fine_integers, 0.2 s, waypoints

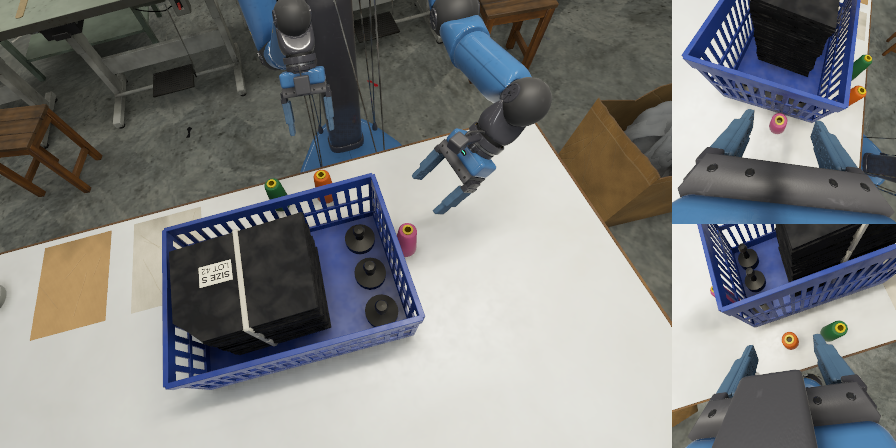R 474 -158 266, 56 -8 -83, -16 -99 -1, 80. L 717 39 262, 9 -64 -77, -99 -13 0, 80. Camera 1057 -165 885, -46 0 -89, 23 97 -12
47421,-15818,26563,29558,-2352,9109,8000,71677,3866,26181,19484,-17088,7130,8000

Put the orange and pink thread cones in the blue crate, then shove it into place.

47350,-15807,24629,29556,-2349,9122,8000,71706,3866,24340,19489,-17086,7133,8000
